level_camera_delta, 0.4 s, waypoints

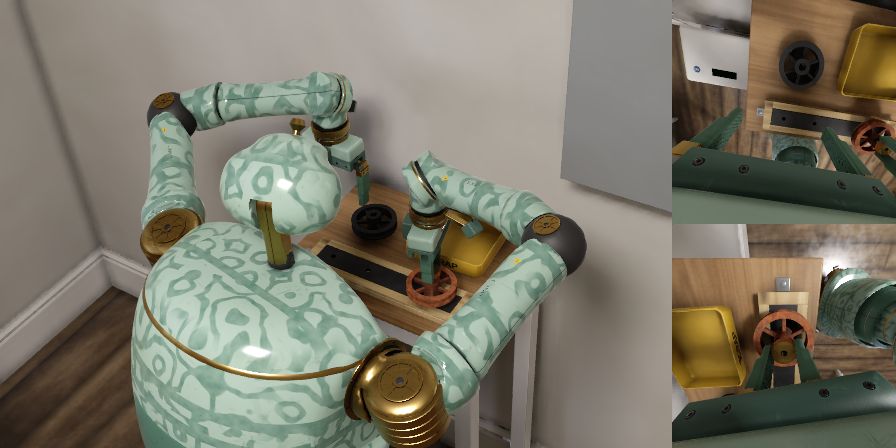R 61 1207 1268, 0 100 0, -36 0 -93, 29. L -100 1142 1439, 0 100 -1, 80 -1 -61, 110. Base. Camera 1294, -6 65 76, 100 9 0

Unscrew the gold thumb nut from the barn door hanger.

R500500500500398501494 L501500500499500500500 B500500500
